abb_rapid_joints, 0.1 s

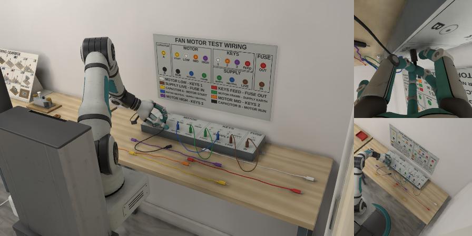R joints -33 45 95 -68 61 107, 659 152 84, 50 -64 -58, 66 -16 74, 0, tips 0 -6 135, 32 -10 148, 6 5 136, -5 5 137, -112 -36 129. Torso joints 604. Base. Camera -489 -626 814, 75 47 -46, 51 -86 -5
MoveAbsJ [-33.3,44.7,94.9,-67.9,60.8,107.4], vmax, fine, tool0;
g_MoveTo 0.0;
Set_thumb [0.0,-6.2,134.8];
Set_index [31.7,-9.8,148.0];
Set_middle [5.5,4.7,135.8];
Set_ring [-5.0,4.8,136.9];
Set_little [-111.8,-36.0,129.2];
Set_torso [603.8];
Set_base [0.0,0.0,0.0];

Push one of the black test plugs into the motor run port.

MoveAbsJ [-33.3,44.6,94.9,-67.6,60.9,106.7], vmax, fine, tool0;
g_MoveTo 11.2;
Set_thumb [0.0,-14.7,131.5];
Set_index [109.3,-35.8,132.1];
Set_middle [8.0,12.6,131.1];
Set_ring [-9.2,13.6,132.6];
Set_little [-112.6,-36.9,129.4];
Set_base [0.0,0.1,0.0];
